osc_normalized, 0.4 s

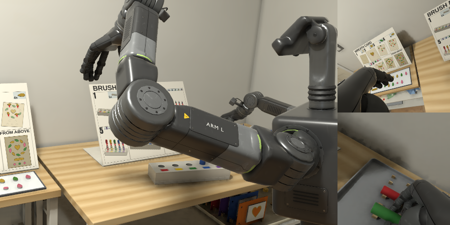R 570 -547 20, 7 19 -98, 94 -35 0, 7, tips 15 30 124, 16 60 125, 6 43 73, -9 41 65, -21 39 59. L 499 281 366, 0 0 -100, -100 0 0, 96, tips 15 12 123, 21 -106 124, 4 -106 125, -13 -107 122, -28 -104 102. Base. Camera -176 999 543, 55 -80 -25, -81 -58 8

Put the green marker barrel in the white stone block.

[-0.004, 0.024, 0.059, -0.015, -0.011, 0.014, 1.00, 0.004, 0.035, -0.012, 0.005, -0.032, -0.016, 0.000, 0.001, -0.016, -0.006, 0.000, -0.016, 0.005, 0.000, -0.020, 0.000, 0.000, 0.000, 0.000, 0.000, 0.000, -1.00, 0.000, 0.000, 0.000, 0.000, 0.000, 0.000, 0.000, 0.000, 0.000, 0.000, 0.000, 0.000, 0.000, 0.000, 0.000, 0.000, 0.000, 0.000]
